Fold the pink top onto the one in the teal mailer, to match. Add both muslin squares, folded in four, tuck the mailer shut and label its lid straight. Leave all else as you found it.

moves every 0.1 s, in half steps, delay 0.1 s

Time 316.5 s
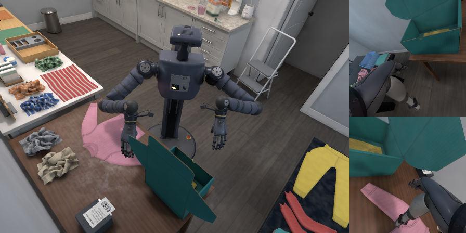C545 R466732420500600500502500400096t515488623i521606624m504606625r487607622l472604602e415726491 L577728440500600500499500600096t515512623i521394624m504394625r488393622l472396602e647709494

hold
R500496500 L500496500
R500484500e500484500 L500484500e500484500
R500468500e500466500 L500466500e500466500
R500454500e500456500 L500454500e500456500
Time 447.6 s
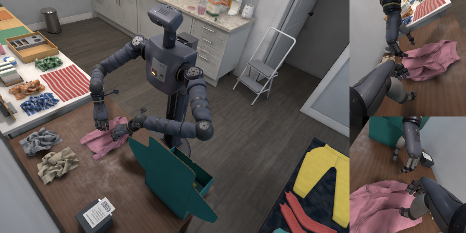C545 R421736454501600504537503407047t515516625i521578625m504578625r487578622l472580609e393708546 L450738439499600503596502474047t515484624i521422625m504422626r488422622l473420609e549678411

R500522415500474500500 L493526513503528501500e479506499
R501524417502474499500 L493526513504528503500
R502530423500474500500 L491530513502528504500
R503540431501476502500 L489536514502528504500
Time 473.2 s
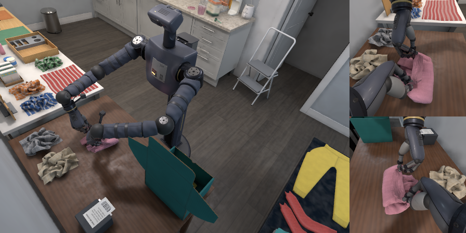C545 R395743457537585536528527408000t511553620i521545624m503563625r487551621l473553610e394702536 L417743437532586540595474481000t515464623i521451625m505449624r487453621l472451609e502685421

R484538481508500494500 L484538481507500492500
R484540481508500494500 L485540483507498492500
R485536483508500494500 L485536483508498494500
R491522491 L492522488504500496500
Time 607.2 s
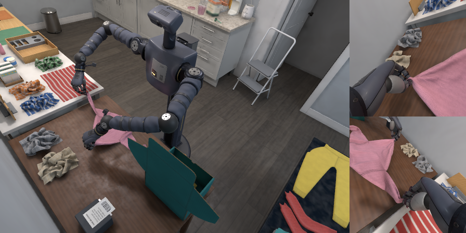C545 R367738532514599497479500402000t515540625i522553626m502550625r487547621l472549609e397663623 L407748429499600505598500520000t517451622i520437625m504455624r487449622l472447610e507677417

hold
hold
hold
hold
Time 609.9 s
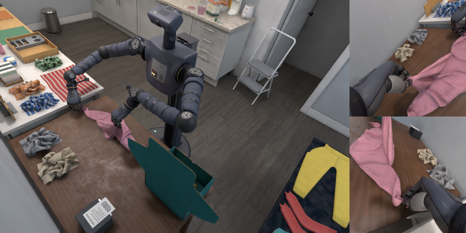C545 R364757509514599503517500401000t515540625i522553627m502549625r487547621l472549609e390699598 L442722452497600504588501548000t517451622i520436625m505455624r487449622l472447610e528665410

hold
hold
Rt505537480i497476489m503493496r500503501l500502501
Rt502516492i499493496m502503498r500508500l499509501
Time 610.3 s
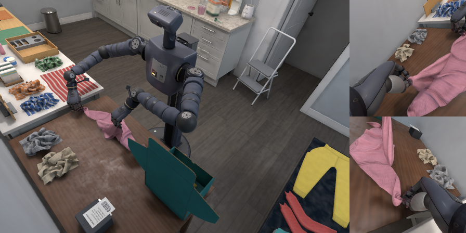C545 R364757509514599503517500401000t515540625i522553627m502550625r487547621l472549609e390699598 L442722452497600505588500547000t517451622i520436625m505455624r487449622l472447610e528665410

Rt500494498i499508498m501513500r500513500l499515501
Rt499487500i499513500m501514501r500515500l500517500
Rt499484500i499513498m501513501r500512500l501510499
Rt500489501i500508500m501507501l501505499
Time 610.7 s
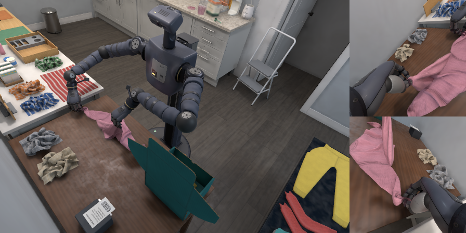C545 R364757509514599503517500401015t515533624i521563626m504563625r487562622l472566610e390699598 L442722452497600505588500547000t517451622i520436625m505455624r487449622l472447610e528665410

Rt500497500i500501499m500502500
Rm500499500
Rt500502500i500498500
hold
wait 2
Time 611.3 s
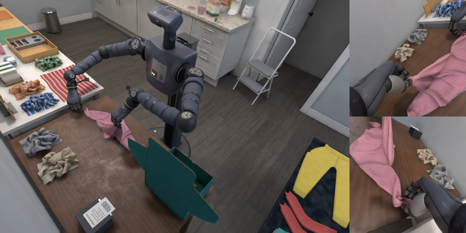C545 R364757509514599503517500401023t515528624i521566625m504566625r487566621l472568609e390699598 L442722452497600505588500547000t517451622i520436625m505455624r487449622l472447610e528665410

hold
R503476496499496503500t500494500i500506500m500506500r500506500l500506500 L505502506500498500500
R504450494498492505500t500488500i500512500m500512500r500512500l500512500 L510502511
R503440492498490505500 L512504514500496500500
R507446487499490503500m500506500 L513504512
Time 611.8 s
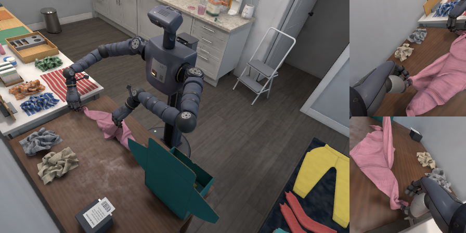C545 R365749508511599502522500402043t515518624i521576625m504576625r487576622l472579609e389697599 L444722454497600505587500549000t517451622i520436625m505455624r487449622l472447610e527666410

R523464466499488503500 L511504512499496498500
R545484442499484503500 L511506512
R557496431499480503500 L511508512500498500500
R559496430499480503500 L513506512
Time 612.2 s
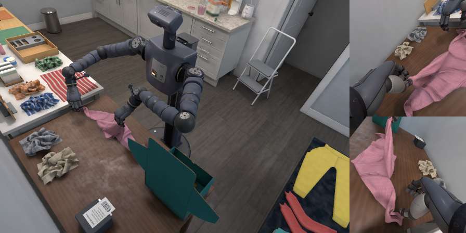C545 R373744497509600503533500406047t515516624i521578625m504578625r487578621l472580609e387699591 L446724457497600504586500551000t517451622i520436625m505455624r487449622l472447610e526667410

R561496429498482501500 L513506513500498500500
R559496430498482501500 L513506513
R558496433499482503500 L512506514500498500500
R557496431499482503500 L511506512500496500500
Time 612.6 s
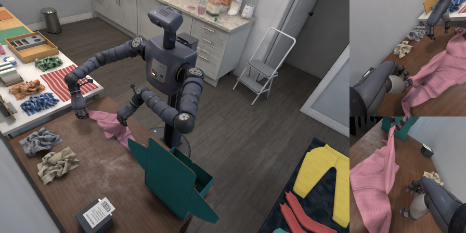C545 R385743482507600503546500411047t515516624i521578625m504578625r487578621l472580609e387704577 L449725460497600504586500552000t517451622i520436625m505455624r487449622l472447610e526668410

R559496430498482501500e501508430 L511506512
R557496431498482501500 L513506512500498500500
R557496431499482503500 L513506513500498500500
R555496436499484503500 L511506512500498500500e492498502
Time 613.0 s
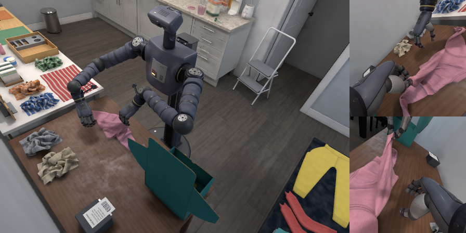C545 R398742467505600503558500418047t515516624i521578625m504578625r487578621l472580609e388706560 L451726463497600504584500554000t517451622i520436625m505455624r487449622l472447610e525670410

R534496461498490501500 L506504508e494496501
hold
hold
R499500503
